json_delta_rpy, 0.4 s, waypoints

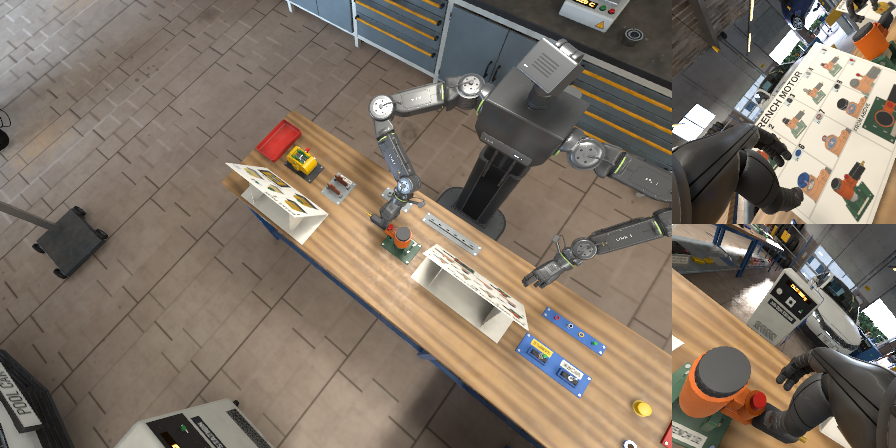R 530 -194 189, 2 -1 -100, 99 -14 2, 34, tips 13 16 104, 20 62 106, 6 63 106, -8 34 56, -18 32 50. L 414 342 217, 34 0 -94, -87 38 -31, 34, tips 12 -16 104, 20 -62 106, 6 -62 105, -9 -34 55, -18 -33 50. Base. Camera 967 95 1548, -20 -31 -93, -65 76 -12

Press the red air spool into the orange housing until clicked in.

{"right": {"position": {"x": -85.3, "y": -114.6, "z": 22.5}, "rotation": {"roll": -7.2, "pitch": -11.9, "yaw": 22.9}, "thumb": {"thumb_x": 0.1, "thumb_y": 0.1, "thumb_z": 0.0}, "index": {"index_x": 0.0, "index_y": 0.1, "index_z": 0.0}, "middle": {"middle_x": 0.0, "middle_y": 0.1, "middle_z": 0.0}, "little": {"little_x": 0.5, "little_y": 0.1, "little_z": -0.3}}, "left": {"position": {"x": -0.7, "y": -1.1, "z": 0.7}, "thumb": {"thumb_x": -0.1, "thumb_y": 0.1, "thumb_z": 0.0}, "ring": {"ring_x": 0.0, "ring_y": 0.0, "ring_z": -0.1}, "little": {"little_x": 0.3, "little_y": 0.0, "little_z": 0.2}}}
